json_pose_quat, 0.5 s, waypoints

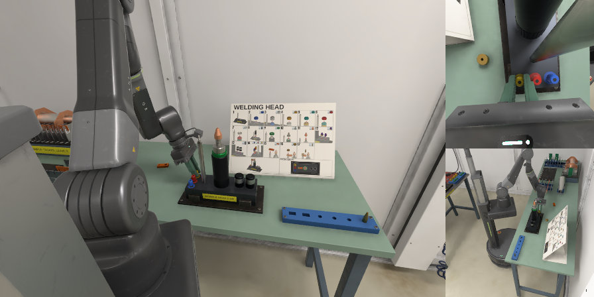R 404 -168 74, -14 -31 -94, -91 42 0, 14. Base. Camera -247 -154 504, 87 -16 -46, -22 -97 -6
{"arm": {"position": [0.404, -0.168, 0.074], "rotation": [0.144, 0.531, -0.830, 0.092], "gripper": 0.014}, "base": [0.000, 0.000, 0.000]}

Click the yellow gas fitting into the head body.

{"arm": {"position": [0.404, -0.167, 0.076], "rotation": [0.142, 0.532, -0.829, 0.094], "gripper": 0.029}}
